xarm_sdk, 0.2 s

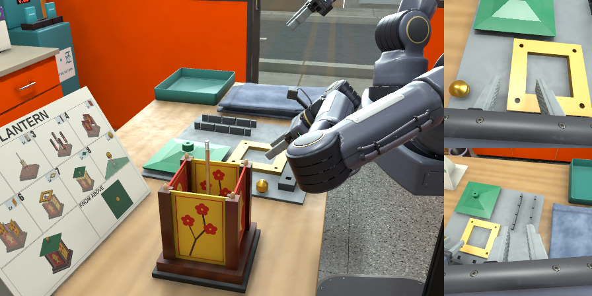R 351 -279 347, 71 3 -71, 3 -100 0, 24. L 407 -10 76, 68 -19 -71, -27 -96 0, 52. Base. Camera 480 995 582, 5 -89 -45, -100 -6 -1
right.set_servo_cartesian([351.0, -279.4, 347.5, -179.9, -44.9, 1.8])
right.set_gripper_position(183)
left.set_servo_cartesian([406.9, -10.4, 76.0, -179.8, -45.0, -15.6])
left.set_gripper_position(399)
base.move(0.0, 0.0, 0.0)

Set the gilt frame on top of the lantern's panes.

right.set_servo_cartesian([351.1, -279.3, 347.4, -179.8, -44.9, 1.8])
left.set_servo_cartesian([413.3, -12.5, 67.4, -179.7, -45.0, -16.1])
base.move(0.1, 0.0, 0.0)
